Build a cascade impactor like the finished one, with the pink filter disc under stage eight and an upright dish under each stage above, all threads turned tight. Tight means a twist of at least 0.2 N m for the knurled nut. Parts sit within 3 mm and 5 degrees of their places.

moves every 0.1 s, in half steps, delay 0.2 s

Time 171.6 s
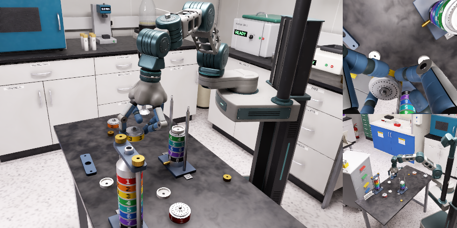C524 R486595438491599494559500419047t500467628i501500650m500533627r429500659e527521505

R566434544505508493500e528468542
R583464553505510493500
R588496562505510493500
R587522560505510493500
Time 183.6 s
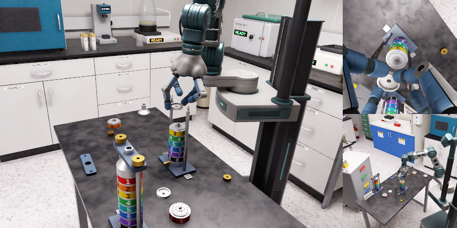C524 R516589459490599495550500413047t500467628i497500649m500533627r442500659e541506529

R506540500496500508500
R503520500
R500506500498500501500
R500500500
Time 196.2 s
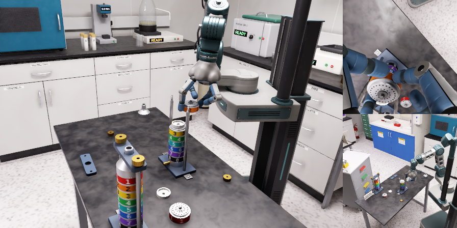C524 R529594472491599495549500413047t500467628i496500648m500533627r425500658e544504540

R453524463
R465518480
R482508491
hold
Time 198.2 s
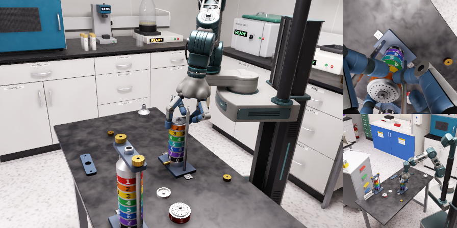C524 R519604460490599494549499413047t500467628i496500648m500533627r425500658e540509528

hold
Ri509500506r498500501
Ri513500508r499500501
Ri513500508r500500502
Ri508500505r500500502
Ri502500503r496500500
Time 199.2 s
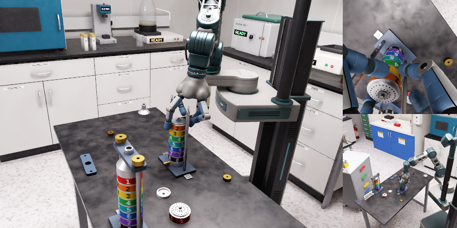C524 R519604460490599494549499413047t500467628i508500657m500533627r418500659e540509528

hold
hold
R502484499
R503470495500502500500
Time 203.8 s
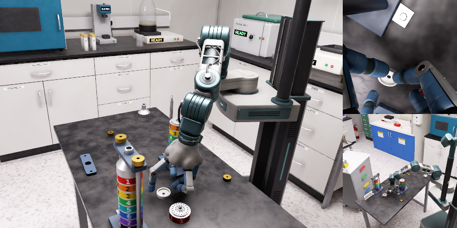C524 R509641420482598495528501404047t500467628i496500647m500533627r427500658e538542483

R500502500
hold
hold
Rr507500501
hold
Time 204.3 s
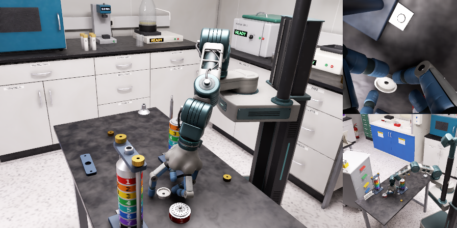C524 R509643420482598495528500404047t500467628i496500647m500533627r427500658e538542482

Rr508500501
Rr508500500
Rr508500500
Rr508500500
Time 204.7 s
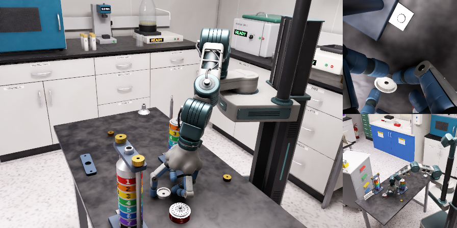C524 R509643420482598495528500404047t500467628i496500647m500533627r435500659e538542482

Rr508500500
Rr508500500
hold
Ri499500498
Ri498500498
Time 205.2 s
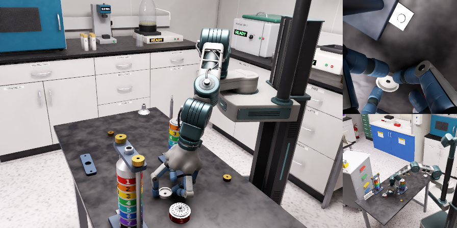C524 R509642420482598495528500404047t500467628i497500647m500533627r442500659e538542482

Ri497500497
Ri495500497
R498498501
R498496501
R500492500
R500486500
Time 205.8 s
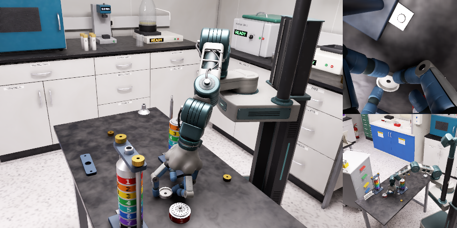C524 R509642420482598495528500404047t500467628i497500647m500533627r442500659e538542482

R500472500
R501456502
R506434498
R516420494
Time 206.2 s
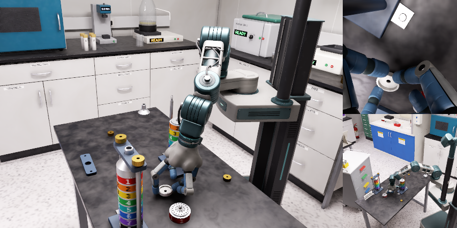C524 R509638420482598495528500404047t500467628i496500647m500533627r442500659e538539484

R540414485500498500500
R563420478500496500500
R586434475502492499500
R592448482502492499500e546484498
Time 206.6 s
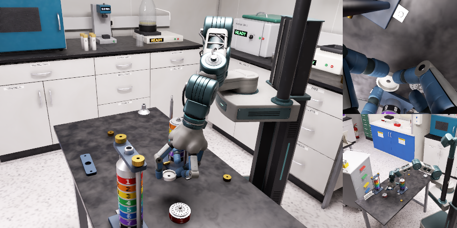C524 R514621418482598494528500404047t500467628i496500647m500533627r442500659e544530486

R586450512500490500500
R570448549500490500500
R545448582500490500500
R527454597502490499500
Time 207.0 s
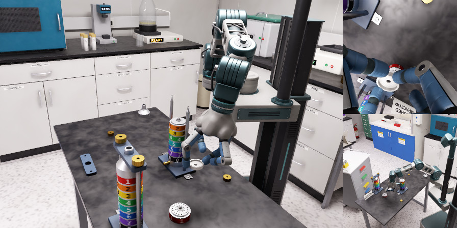C524 R533609417482598493535500406047t500467628i496500647m500533627r442500659e552523492

R514458606502492499500
R509460607503492500500
R508462609503492500500
R505462608502492499500
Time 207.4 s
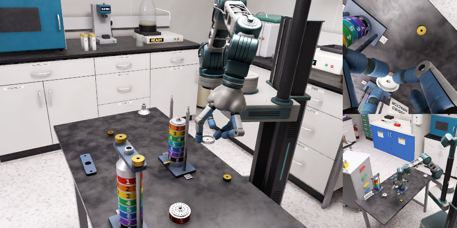C524 R539599438483598491541499409047t500467628i496500647m500533627r442500659e551511514

R499462608502492499500
R487466600504492499500
R452482561504494499500
R419500516502496499500
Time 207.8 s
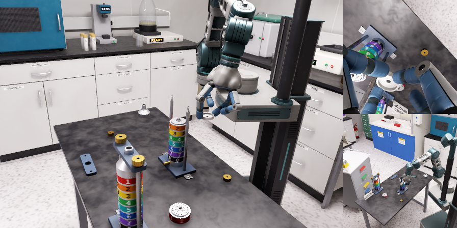C524 R540591460483598490547499412047t500467628i496500647m500533627r442500659e549503536

R411514481502498499500
R423516468
R444514471
R461510478
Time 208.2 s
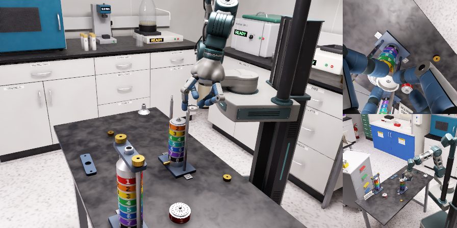C524 R524591463484598491549500413047t500467628i496500647m500533627r442500659e544505534

R480504488
hold
hold
hold
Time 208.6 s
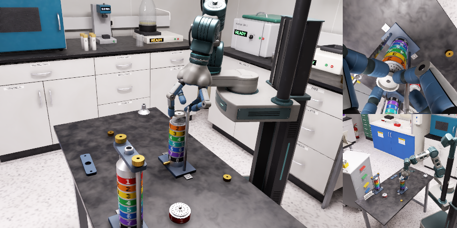C524 R517593459484598491549500413047t500467628i496500647m500533627r442500659e542506531

R500506500500500503500
R500514500498500504500
R502516499498500504500
R500514500
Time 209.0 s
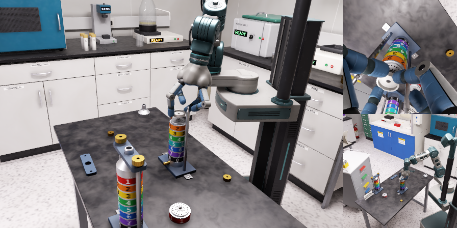C524 R517594459483598491549500413047t500467628i496500647m500533627r442500659e543506531

R501512502
R501510502
R500508500
R500506500
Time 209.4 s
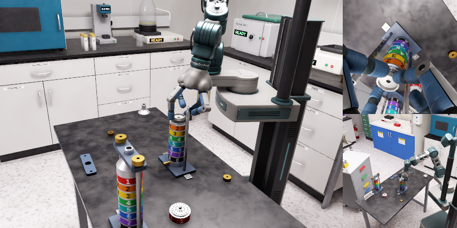C524 R517597459482598490549500413047t500467628i496500647m500533627r442500659e543506530

hold
hold
Ri504500503r492500500
Ri506500504
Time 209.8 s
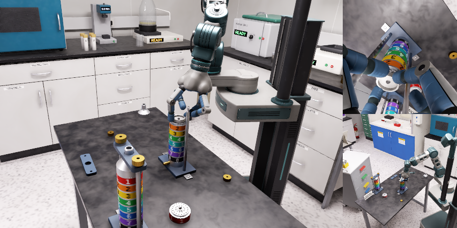C524 R517598459482598490549500413047t500467628i496500647m500533627r441500659e543506530

Ri506500504r492500500
Ri504500503r492500499
Ri501500502r493500499
Rr494500499
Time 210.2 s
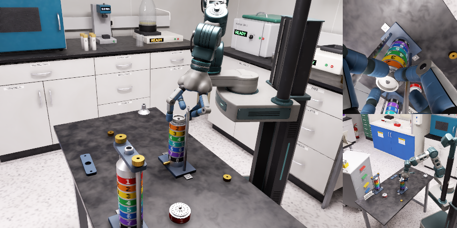C524 R517598459482598490549500413047t500467628i502500650m500533627r433500659e543507530

Ri500500501r495500500
Ri501500502
Rr497500500
Ri501500501r497500500
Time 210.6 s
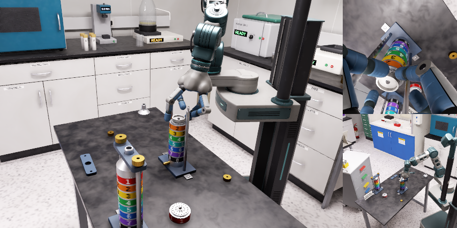C524 R517598459482598490549500413047t500467628i503500653m500533627r426500658e543507530

Rr497500500
Rr497500500
Rr497500500
Rr497500500
Rr497500500
Rr497500500
Rr497500500
Rr497500500
Rr497500500
Rr497500500
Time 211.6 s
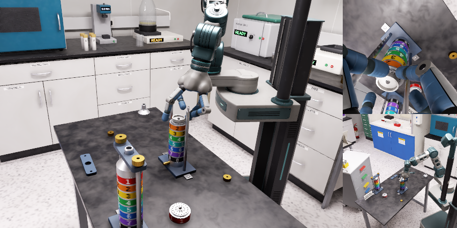C524 R517598459482598490549500413047t500467628i503500653m500533627r417500658e543507530

Rr497500499
Rr497500499
hold
R500488500
R504474499r499500500
R512480487
R525496471502500499500
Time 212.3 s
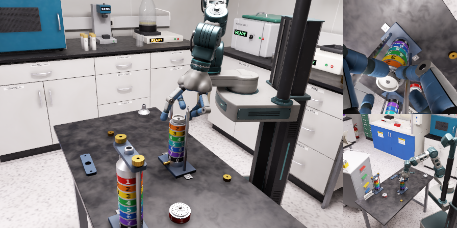C524 R518596459482598490549500413047t500467628i503500653m500533627r413500657e543506531

R538512452
R548522436500500497500
R556526427500500497500
R561528420502500496500
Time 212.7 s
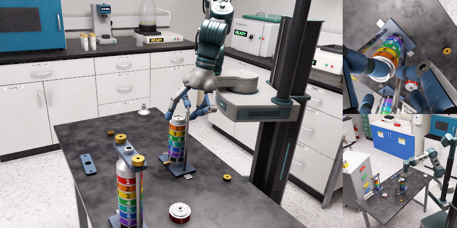C524 R524596451482598491549501413047t500467628i503500653m500533627r413500657e545508522

R558530417e522540421
R552532412500500497500
R529534410500500497500
R505536404502500496500
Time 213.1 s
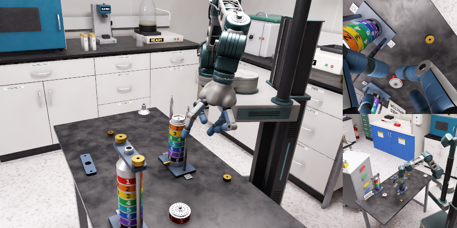C524 R536602434485599493549501413047t500467628i503500653m500533627r413500657e550516504

R475536408500500494500
R449534418
R432530429497498497500
R429528440500498497500
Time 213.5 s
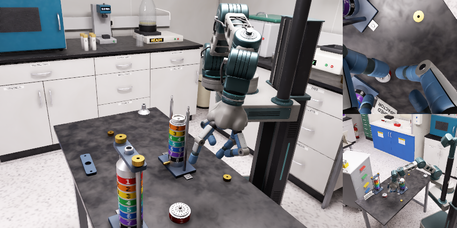C524 R535610414488599495549501413047t500467628i503500653m500533627r413500657e550528485

R437522453
R453514469
R473506483497500500500
hold
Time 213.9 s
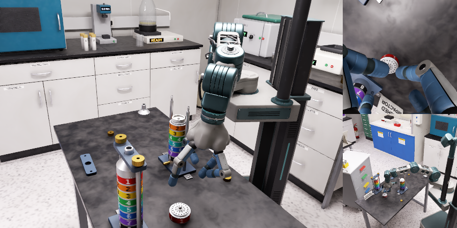C524 R522616402490599496550501413047t500467628i503500653m500533627r413500657e546540474

hold
R500498500
R498500501
R499516498
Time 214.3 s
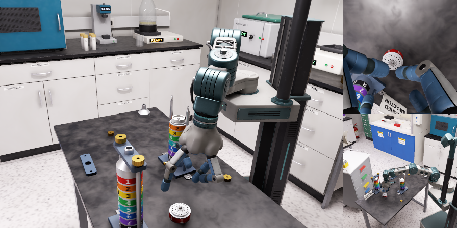C524 R520616401491599495550500413047t500467628i503500653m500533627r413500657e545541473

R499536498
R500556497
R500568500
R500568500
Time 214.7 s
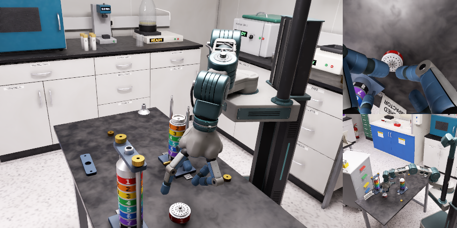C524 R520621401491599495550500413047t500467628i503500653m500533627r413500657e544544472

R499562498
R499550498
R500540500
R501530502
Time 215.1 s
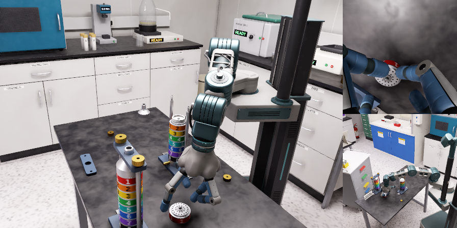C524 R520635401491599495549500413047t500467628i503500653m500533627r413500657e544550470

R500520500
R500510500
R500504500
Ri502500501
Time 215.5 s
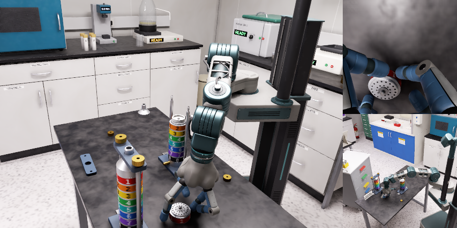C524 R520641400491599495550500413047t500467628i502500653m500533627r413500657e544552470

Ri504500502
Rr504500500
Ri496500497r509500502
Ri494500495r509500502
Ri492500494r509500501
Ri496500496
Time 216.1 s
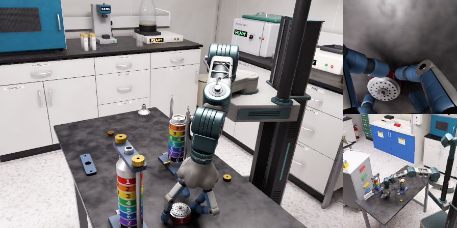C524 R520641400491599495550500413047t500467628i500500650m500533627r419500659e544552470

Ri499500499r505500500
Rr507500500
Rr508500500
Ri499500500r510500501
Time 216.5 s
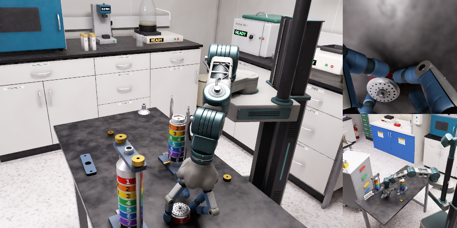C524 R520641400491599495550500413047t500467628i498500648m500533627r424500659e544552470

Rr511500501
Rr513500501
Ri496500498r513500501
hold
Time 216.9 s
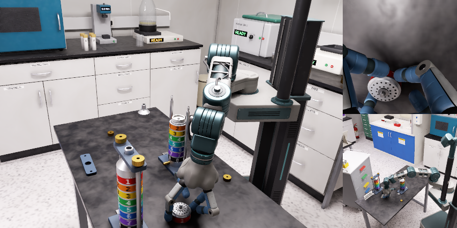C524 R520641400491599494549500413047t500467628i500500650m500533627r427500659e544552470

hold
R501498502
R501494502
R500480503
R501464504e499482511
R509446516e500464521
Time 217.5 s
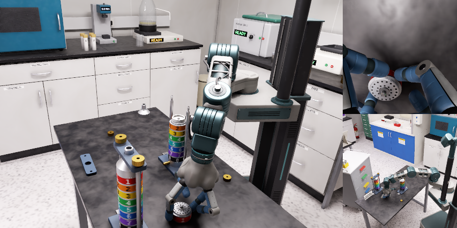C524 R520640401491599495550500413047t500467628i501500651m500533627r429500659e544551470

R519434531e502442537
R531430552e504430551
R541434567502500499500e507426564
R544438578502500496500e506422573
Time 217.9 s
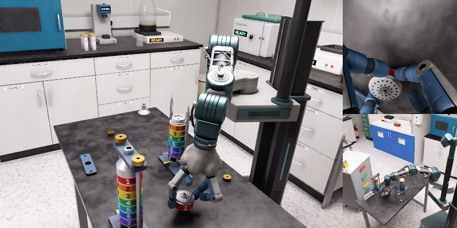C524 R523629405490599494549500413047t500467628i501500651m500533627r429500659e544540478

R547442581
R548444582503500497500
R547444584503500497500
R542444585
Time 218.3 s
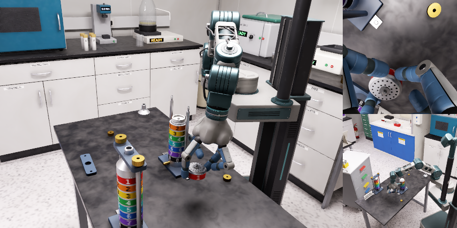C524 R533616422492599494550499413047t500467628i501500651m500533627r429500659e546524494

R538444586503500497500
R531444589
R521444590503500497500
R497444589
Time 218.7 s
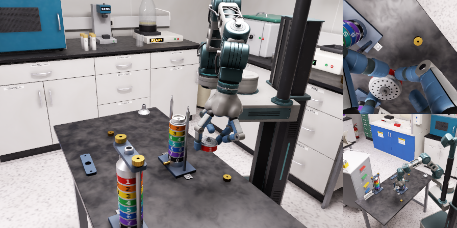C524 R541604440492600495550499413047t500467628i501500651m500533627r429500659e548512513

R471444584
R442450567
R421462549
R416484521
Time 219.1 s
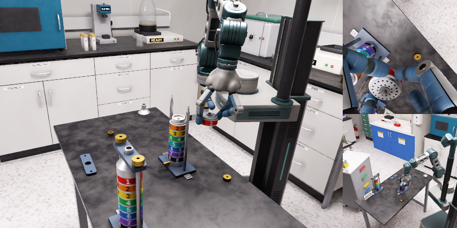C524 R539592458493600495549499413047t500467628i501500651m500533627r429500659e546505531

R424504496
R443516485
R460516484
R479510491
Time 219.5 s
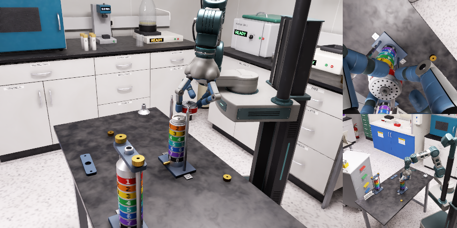C524 R522590461494600496550499413047t500467628i501500651m500533627r429500659e541506531

hold
hold
hold
R499508498
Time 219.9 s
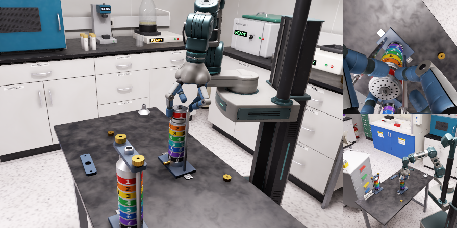C524 R519592460494600496550500413047t500467628i501500651m500533627r429500659e540507529

R497516497502500499500
R499518498
R500516500
R500514503
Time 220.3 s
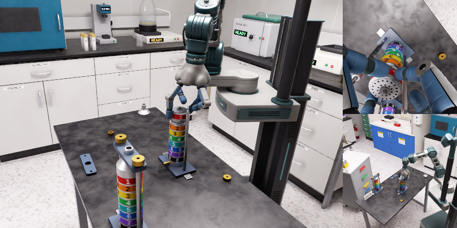C524 R518594459494600497549500413047t500467628i501500651m500533627r429500659e540508528

R498512501
R499510498
R500506500
hold
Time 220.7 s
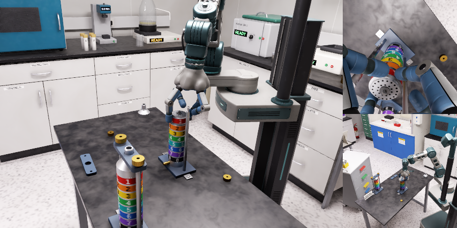C524 R518597459494600497550500413047t500467628i501500651m500533627r429500659e539508527

hold
hold
Ri508500505r496500501
R500500500i510500506r497500501
Ri512500507r497500501
